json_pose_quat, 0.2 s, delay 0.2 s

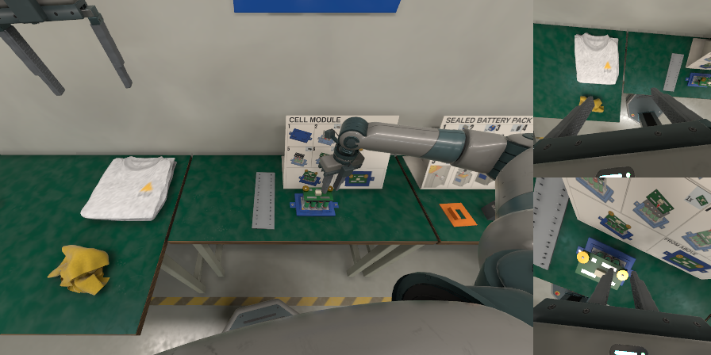R 503 -342 902, 0 0 -100, 7 -100 0, 38. L 637 258 1300, 0 0 -100, 0 -100 0, 128. Base. Camera 129 -17 1534, 59 -13 -79, -22 -98 0
{"right": {"position": [0.503, -0.342, 0.902], "rotation": [0.000, 0.999, 0.035, -0.001], "gripper": 0.038}, "left": {"position": [0.637, 0.258, 1.300], "rotation": [0.000, -1.000, -0.001, 0.001], "gripper": 0.128}, "base": [0.000, 0.000, 0.000]}

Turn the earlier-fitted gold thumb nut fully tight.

{"right": {"position": [0.503, -0.343, 0.900]}}
